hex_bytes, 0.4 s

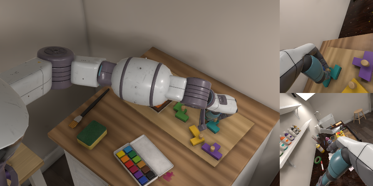R 462 800 299, 63 52 58, 58 17 -79, 119, tips 21 -14 152, 30 130 154, 6 130 155. L 261 1033 813, -6 94 33, -98 1 -22, 0, tips 21 -42 153, 24 -72 154, 9 -54 88. Base. Camera 1082, -1 74 67, 100 1 0

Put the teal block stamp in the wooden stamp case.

8008008008008008000008008008008008008008008008007917FB6DE800800800FFF8008008008008008008018007CB800800800
